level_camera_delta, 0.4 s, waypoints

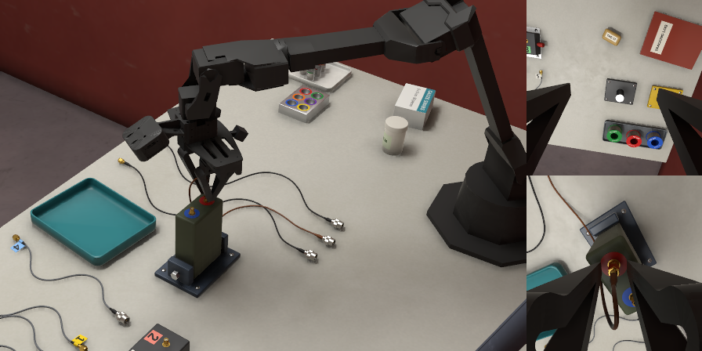R -35 780 987, 2 100 1, 50 0 -87, 19. L -301 615 437, 6 100 4, -48 7 -88, 66. Camera 1734, 4 60 80, 100 -6 0

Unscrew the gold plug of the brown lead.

R500500502503603502500 L500500500
